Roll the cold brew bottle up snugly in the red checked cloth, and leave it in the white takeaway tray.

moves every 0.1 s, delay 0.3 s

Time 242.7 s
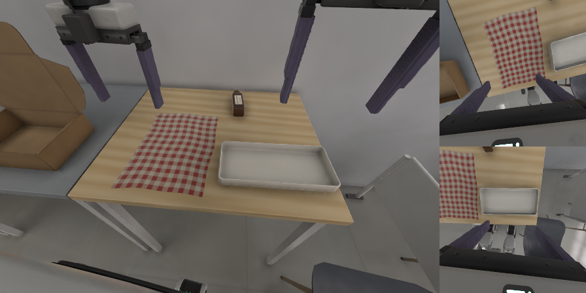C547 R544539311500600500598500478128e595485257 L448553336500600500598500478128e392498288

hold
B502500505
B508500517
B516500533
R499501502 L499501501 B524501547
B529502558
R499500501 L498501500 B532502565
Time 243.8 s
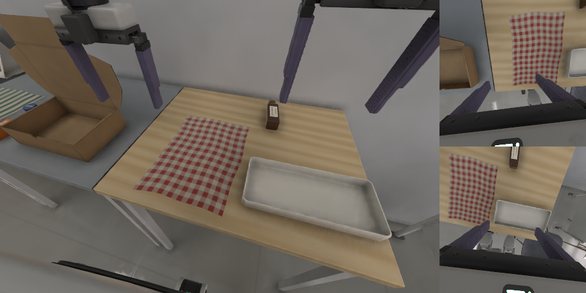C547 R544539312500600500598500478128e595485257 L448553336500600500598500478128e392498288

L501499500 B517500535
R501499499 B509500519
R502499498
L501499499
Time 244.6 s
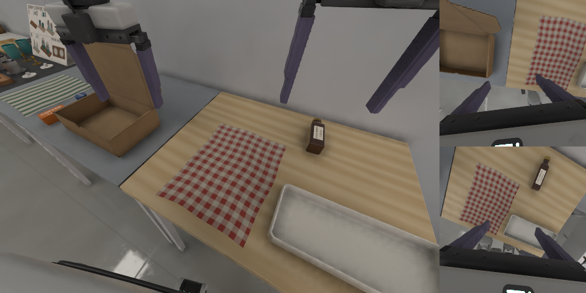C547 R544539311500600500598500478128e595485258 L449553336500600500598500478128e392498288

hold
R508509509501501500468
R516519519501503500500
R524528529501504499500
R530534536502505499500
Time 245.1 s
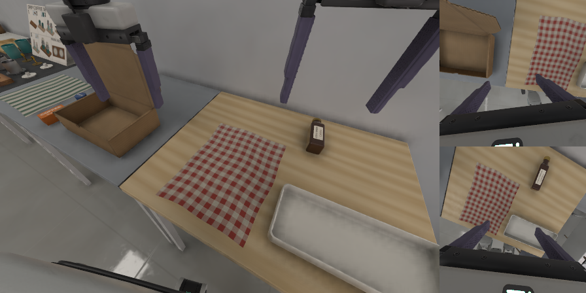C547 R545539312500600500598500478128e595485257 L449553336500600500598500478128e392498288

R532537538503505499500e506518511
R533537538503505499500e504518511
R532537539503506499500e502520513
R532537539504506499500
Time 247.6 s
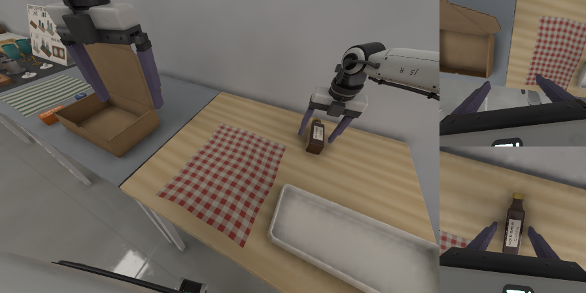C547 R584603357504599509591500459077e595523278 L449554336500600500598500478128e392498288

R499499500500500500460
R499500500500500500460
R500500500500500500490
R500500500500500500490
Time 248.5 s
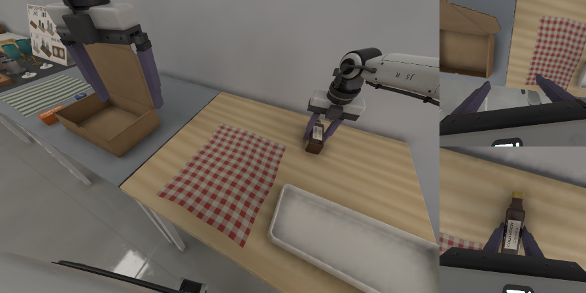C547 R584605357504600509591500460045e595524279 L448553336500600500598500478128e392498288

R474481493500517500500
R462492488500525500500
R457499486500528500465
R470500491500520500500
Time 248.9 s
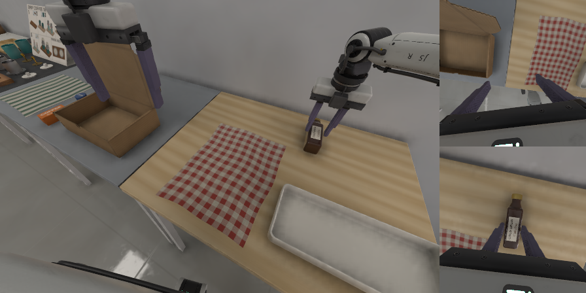C547 R581594357505599509588500453047e594518278 L448553336500600500598500478128e392498288

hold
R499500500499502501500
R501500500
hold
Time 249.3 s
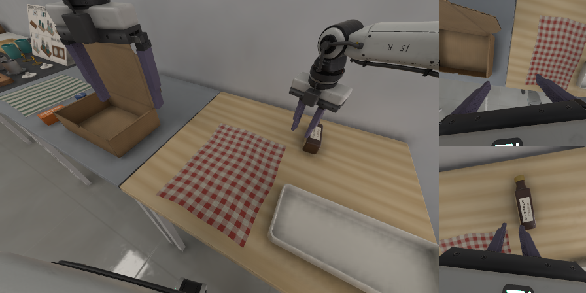C547 R565592352508599507567500426035e589513279 L449553336500600500598500478128e392498288

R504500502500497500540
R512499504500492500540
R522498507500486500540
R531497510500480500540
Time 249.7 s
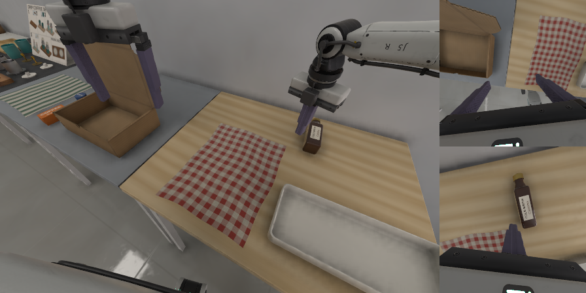C547 R565592352508600506565500424000e588513279 L449553336500600500598500478128e392498288

R531497510500479500540
R525497508501483500540
R516498505501489500540
R507499502500495500521
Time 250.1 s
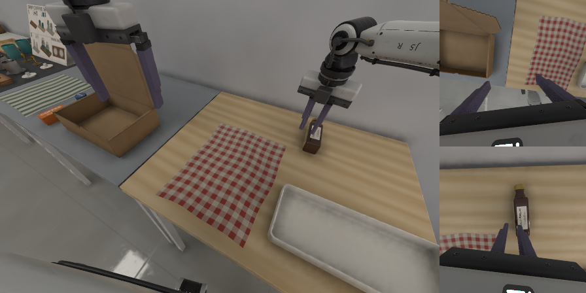C547 R574591355506600507580500439036e591515278 L448553336500600500598500478128e392498288

hold
hold
hold
R500509501500500500491
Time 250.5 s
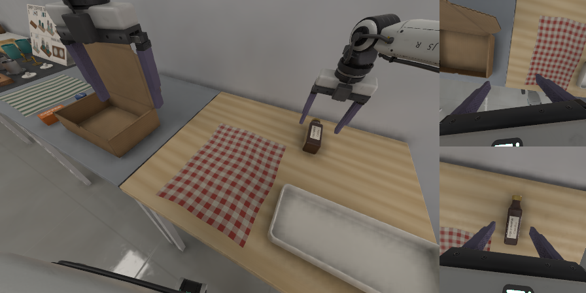C547 R582590357504600509589500455096e594517278 L448553336500600500598500478128e392498288

R500519501
R500524501
R500525500
R500523500
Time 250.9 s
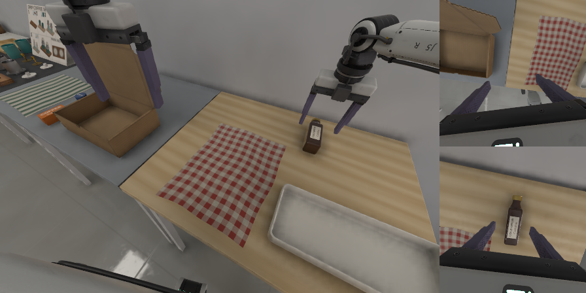C547 R581591357504600509589500455096e594518278 L448553336500600500598500478128e392498288

R500519500
R500510500
R500503500500500500460
R500500500500500500460
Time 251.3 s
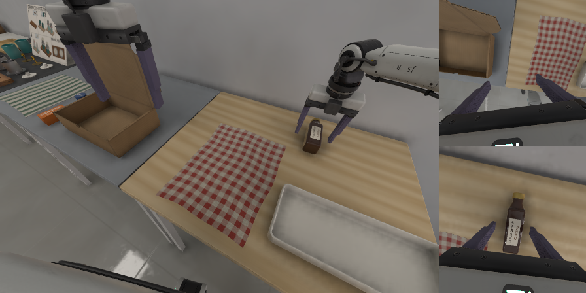C547 R581602358504600509589500455096e594523279 L448553336500600500598500478128e392498288

R500500500500500500460
R499500500501500500460
R499498500501500500490
R499490500500500500490
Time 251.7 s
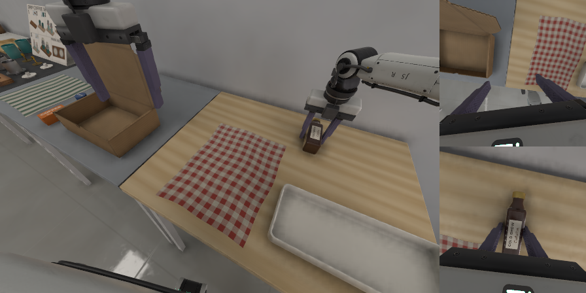C547 R582605357504600508589500455047e594524279 L448553336500600500598500478128e392498288

R499479501500501500490
R495470500501504500500
R488469496500508500500
R476478492500516500500e492481500
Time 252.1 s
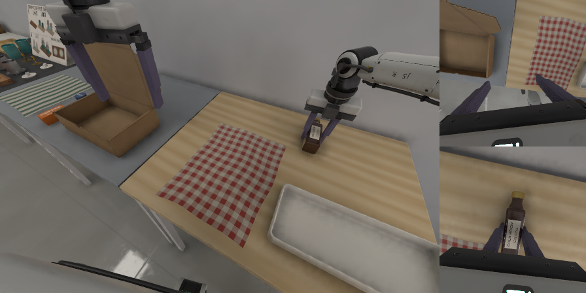C547 R581604357504600508589500455045e594523279 L448553336500600500598500478128e392498288

R464490489500524500500e487483502
R458497487500528500500e484487504
R456498487500529500500e481489505
R456498486500529500500e479491506
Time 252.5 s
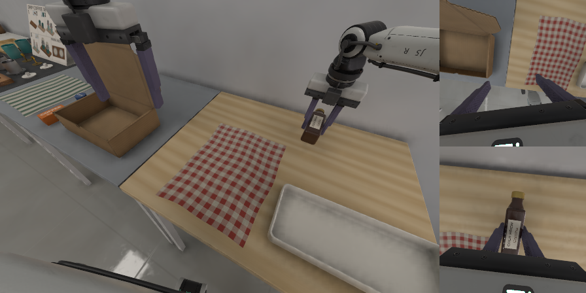C547 R575592356506600508582500443045e592516278 L448553336500600500598500478128e392498288

R456497486500529500500e477492506
R456497486500529501500e475493507
R457497486500529501500e474493506
R457498486500529500500e472494505
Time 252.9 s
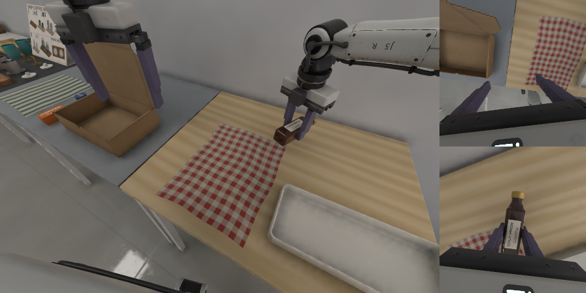C547 R556592350509599505550500413045e584511281 L449553336500600500598500478128e392498288

R456498487500529500500e471496504
R456498487500529501500e470497504
R456498487500529501500
R458499487500528500500
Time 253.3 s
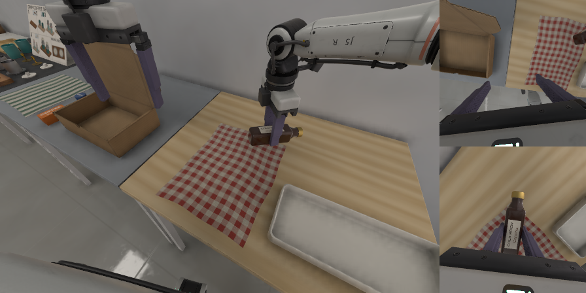C547 R537591344510599501507500400045e572508283 L448553336500600500598500478128e392498288

R461502488500525500500
R472511491501516500500
R483521495501508500500
R491525497
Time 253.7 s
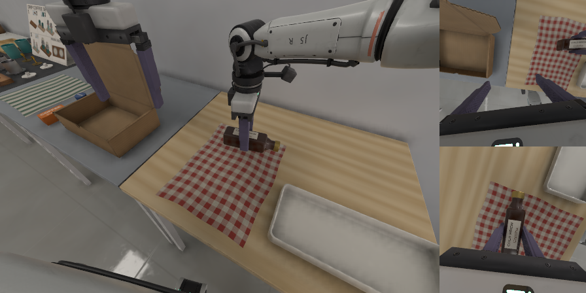C547 R517591338509599496464499407045e558508285 L448553336500600500598500478128e392498288

R494524498e499518506
R497517499e502517506
R499510500e501509503
R500504500e499502501
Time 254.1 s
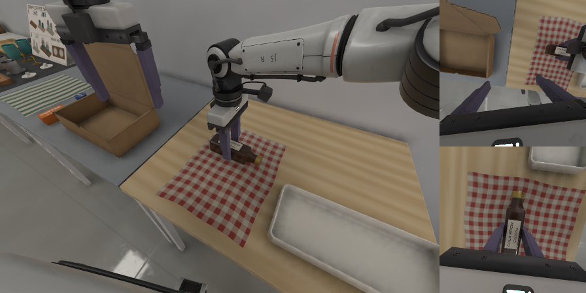C547 R508599335509599495449500414045e552512286 L448553336500600500598500478128e392498288

hold
hold
hold
R501500500499500500526
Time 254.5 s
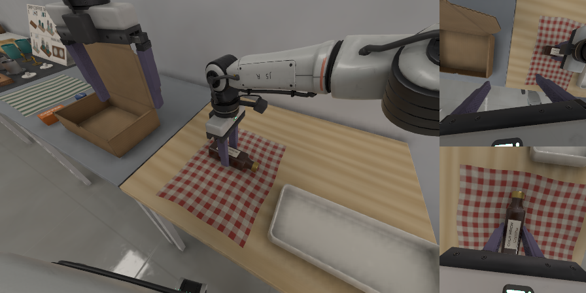C547 R507605335508600495449500414045e553517287 L448553336500600500598500478128e392498288

hold
hold
hold
hold
hold
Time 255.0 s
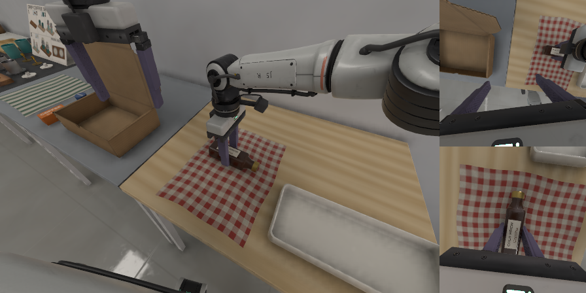C547 R508605335508600495449500414047e553517287 L448553336500600500598500478128e392498288

R499494500
R499482500
R502473501501498500464
R507469502501493499500
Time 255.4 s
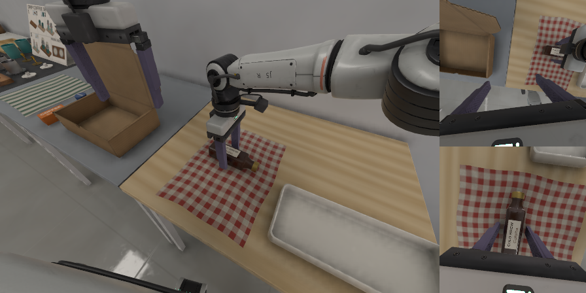C547 R508605335508599495449500414071e553517287 L448553336500600500598500478128e392498288

R514476504500486498500 L505503503501501500460
R521489507500478497500 L512509509502502499460
R526499510501474496500 L523516517503503499460
R527502510501472496500 L534523526505505498500
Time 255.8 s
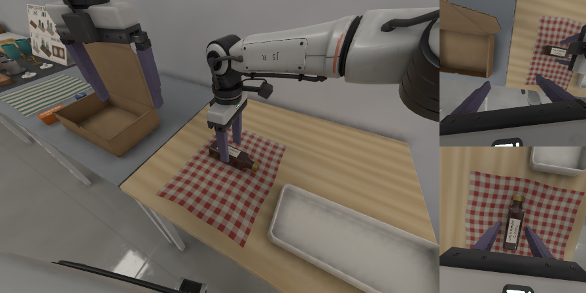C547 R509594336509599496453501412070e554511286 L448553336500600500598500478128e392498288

R527501510501472496500 L541529530506507498500
R527501511501472496500 L543530531506507497460e529505522
R526501510501472496500 L543530532507507497460e531506521
R526501510501473496500 L543530532507507497469e532510521
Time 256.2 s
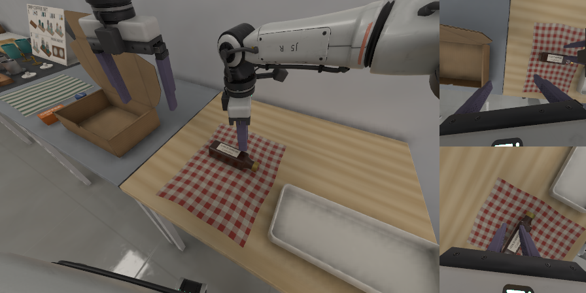C547 R519592339515599502490503401035e560509285 L458560344502600504596499473107e399499294

R526501510501473496500 L543530532507507497500
R526501510501472496500 L543529532507506497500
R525501510501472496500e521497494 L543529532507506497500
R525501511501472496500 L543529532508507497500
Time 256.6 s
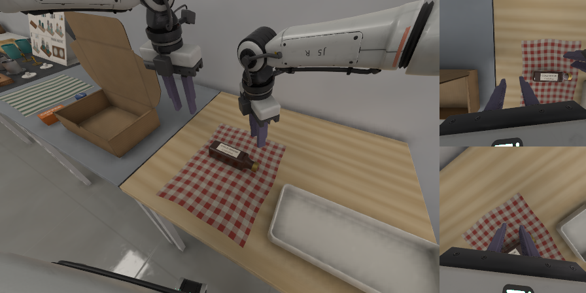C547 R531592344518598511532504405035e569508284 L477574357506599512593499463036e413502304

R524502510501474496500 L539530530507506497500
R522505509501476496500 L532530525505505498500
R517512509500482497500 L522529518504503498500
R510521508500491499500 L511528512
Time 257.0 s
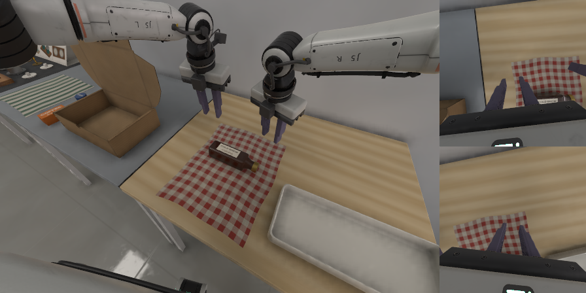C547 R543593349517596520569503428035e579508281 L497587371511597521589500454036e430511311

R505524506 L503524508
R503520505 L502515504
R502513503 L501507502
hold
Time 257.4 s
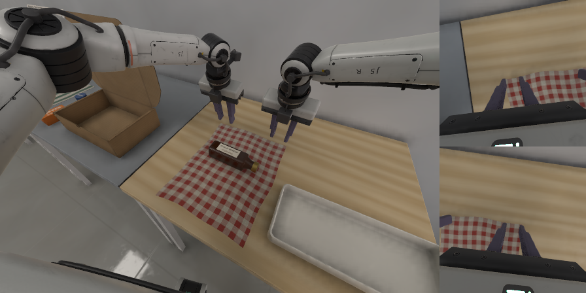C547 R550598352515596525586500449035e586512280 L507600379515596525586500449036e440521315

hold
hold
hold
R500500500
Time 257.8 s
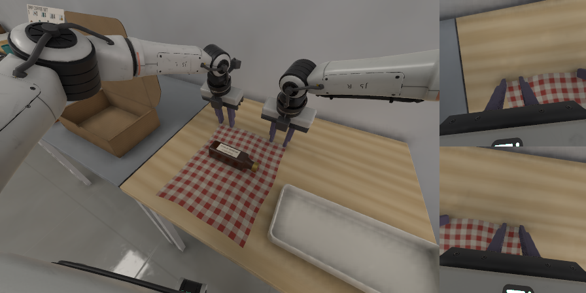C547 R551604354515596525586500449035e586515281 L507605380515596525586500449036e442524315

R500502500 L501502500
R500504499500499500500 L501504499
R500506499 L501505499
R500506499 L500505500
R500505500 L500506500
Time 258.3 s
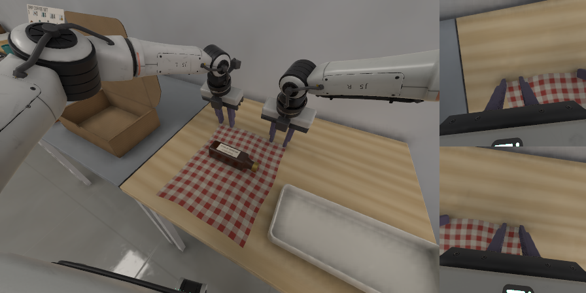C547 R551605354515596526586500449035e586515281 L507605380515596525586500449036e442524315

R500500500 L500500500
hold
hold
hold
